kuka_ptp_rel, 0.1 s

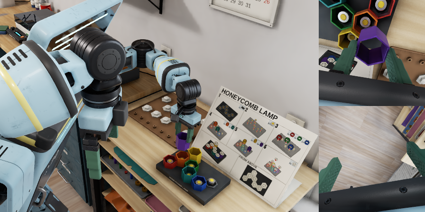R joints 10 139 53 98 -36 105 -134, 350 -254 499, 0 0 -100, 0 100 0, 110. L joints 120 52 -97 106 93 -87 106, 489 269 143, 0 0 -100, -79 61 0, 47. Torso joints 433. Base. Camera 509 -712 927, -10 83 -55, 99 15 4

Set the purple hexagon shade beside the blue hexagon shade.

R: PTP_REL {A1 0.11, A2 0.06, A3 0.06, A4 -0.11, A5 0.06, A6 0.11, A7 0.01}
L: PTP_REL {A1 0.11, A2 -3.87, A3 -0.07, A4 -3.84, A5 0.52, A6 0.15, A7 -0.01}
L: GRIP(41.5)
